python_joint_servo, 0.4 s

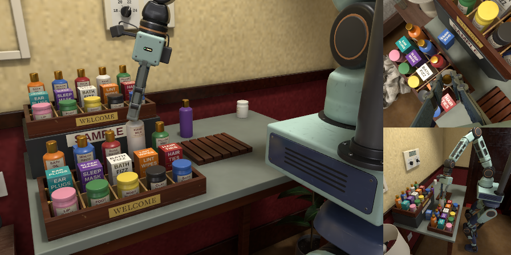R joints 10 29 53 118 -28 31 -7, 406 304 979, 12 27 -96, 91 -41 0, 21. Torso joints 377. Base. Camera -311 536 1192, 83 -45 -33, -48 -88 -2
arm.servo_j([0.179, 0.498, 0.928, 2.063, -0.495, 0.545, -0.115])
arm.gripper.move(0.021)
torso.move(0.377)
base.move(0.000, 0.000, 0.000)

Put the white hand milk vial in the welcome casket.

arm.servo_j([0.113, 0.556, 0.845, 2.089, -0.589, 0.462, -0.053])
arm.gripper.move(0.016)
